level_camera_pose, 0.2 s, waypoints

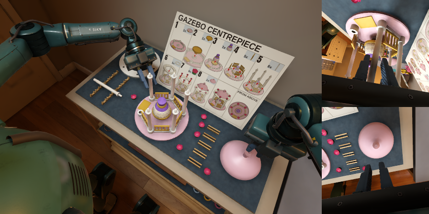R 257 467 153, 0 100 1, 82 0 -57, 17. L -39 525 431, 38 64 -67, 87 0 49, 26. Base. Camera 647, 0 85 53, 100 0 0
R564617288500600501582500443017 L490631358538564433587500549026 B500500500

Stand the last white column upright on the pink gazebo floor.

L490631358537564433587500549026
